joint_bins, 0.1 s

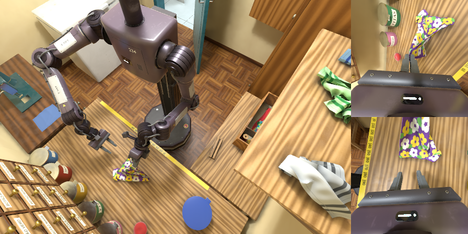R joints 81 27 -113 84 -32 11 53, 508 14 935, 4 56 -83, 99 7 9, 38. L joints -7 9 7 126 -48 -75 -36, 500 226 1048, 65 0 -76, -76 -9 -64, 3. Torso joints 862. Base. Camera 481 486 1879, -33 -25 -91, -54 84 -4

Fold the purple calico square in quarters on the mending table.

128 132 129 129 130 132 127 98 130 125 127 133 127 126 125 13 128 128 128 128
